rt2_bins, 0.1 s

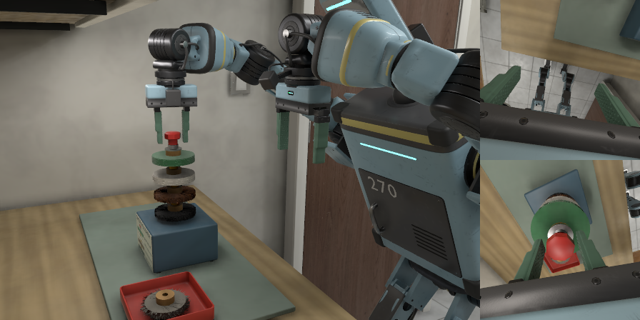R 591 -239 308, 0 0 -100, -99 17 0, 47. L 432 49 325, 0 0 -100, 0 -100 0, 110. Base. Camera 876 700 507, -43 -87 -25, -90 44 1

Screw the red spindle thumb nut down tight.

0 128 128 128 128 128 169 145 128 128 128 128 128 128 0 128 128 128
